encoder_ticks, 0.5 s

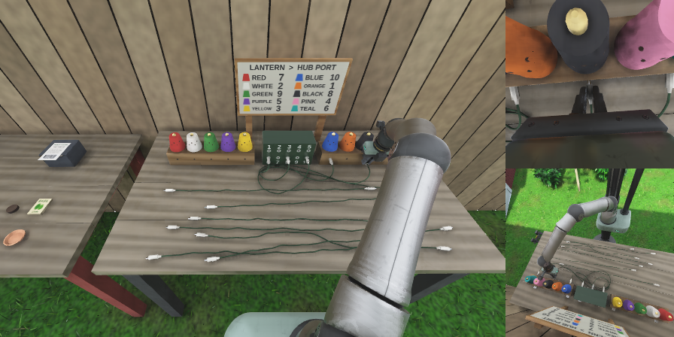R joints 32 59 3 60 8 46 -35, 696 -338 48, 30 0 -95, 0 -100 0, 11. Torso joints 491. Base. Head 0 46. Camera 13 150 704, 70 0 -72, 0 -100 0
2407,2724,2086,2727,2141,2574,1647,11,491,0,0,2048,2048,2569

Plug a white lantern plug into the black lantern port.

2396,2754,2083,2666,2139,2602,1659,0,491,0,0,2048,2048,2569
